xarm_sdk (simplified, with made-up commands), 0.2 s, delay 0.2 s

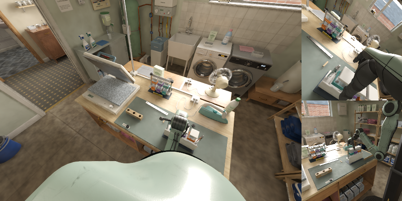R 503 73 248, 4 -1 -100, 100 6 3, 82, tips 19 -13 147, 20 123 149, 7 52 91, -13 49 80. Base. Camera 95 40 944, 54 33 -78, 53 -85 0
arm.set_servo_cartesian([503.3, 73.3, 248.0, 178.0, 0.8, 93.3])
arm.set_gripper_position(603)
arm.move_thumb(19.5, -13.3, 147.4)
arm.move_index(19.8, 122.8, 149.1)
arm.move_middle(7.4, 52.4, 91.0)
arm.move_ring(-13.4, 48.6, 79.9)
base.move(0.0, 0.0, 0.0)

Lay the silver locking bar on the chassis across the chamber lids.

arm.set_servo_cartesian([523.6, 103.3, 262.7, 178.0, 0.8, 92.8])
arm.set_gripper_position(492)
arm.move_thumb(19.6, -1.0, 148.9)
arm.move_index(19.4, 113.9, 150.0)
arm.move_middle(8.0, 52.2, 89.8)
arm.move_ring(-13.4, 48.6, 80.0)
base.move(0.1, 0.0, 0.0)
